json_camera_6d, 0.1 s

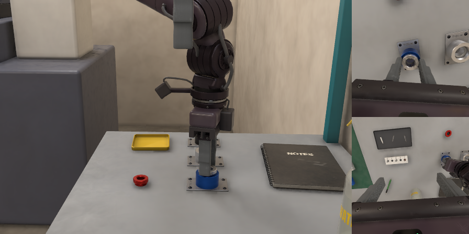R 10 -106 494, 0 95 31, 4 -31 95, 110. L 61 91 765, 0 95 31, 29 -29 91, 35. Camera 1217, 0 -95 -31
{"right": {"position": [0.010, -0.106, 0.494], "rotation": [-0.999, -0.016, 0.035, 0.038, -0.307, 0.951], "gripper": 0.110}, "left": {"position": [0.061, 0.091, 0.765], "rotation": [-0.956, -0.091, 0.277, 0.292, -0.294, 0.910], "gripper": 0.035}}

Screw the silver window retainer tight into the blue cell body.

{"right": {"position": [0.010, -0.106, 0.494], "rotation": [-0.999, -0.015, 0.035, 0.038, -0.308, 0.951], "gripper": 0.110}, "left": {"position": [0.060, 0.091, 0.764], "rotation": [-0.726, -0.213, 0.654, 0.688, -0.221, 0.691], "gripper": 0.029}}
